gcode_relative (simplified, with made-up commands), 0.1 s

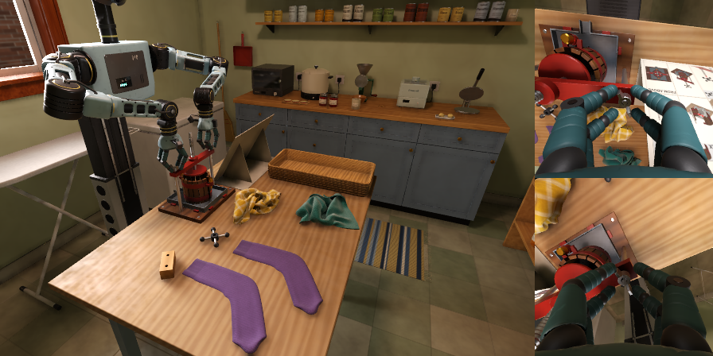R 383 -123 227, 0 0 -100, -46 -89 0, 22, tips 19 -18 131, 19 20 131, -19 18 132, -19 -20 131. L 389 112 228, 0 0 -100, -6 100 0, 15, tips 19 16 130, 19 -16 130, -19 -15 129, -19 18 130. Base. Camera 1124 -939 725, -35 81 -47, 92 39 0

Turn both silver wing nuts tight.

T1 G91 G1 X0.0 Y0.0 Z0.0 A0.0 B0.0 C0.0 S19.8
T1 M100 (thumb) 0.0 -1.5 0.2
T1 M100 (index) 0.0 -1.8 0.0
T1 M100 (ring) 0.0 1.7 0.0
T2 G91 G1 X0.0 Y0.0 Z0.0 A0.0 B0.0 C0.0 S8.6
T2 M100 (thumb) 0.0 -6.4 -2.3
T2 M100 (index) 0.0 9.8 -3.6
T2 M100 (middle) 0.0 9.5 -3.3
T2 M100 (ring) 0.0 -9.7 -3.4
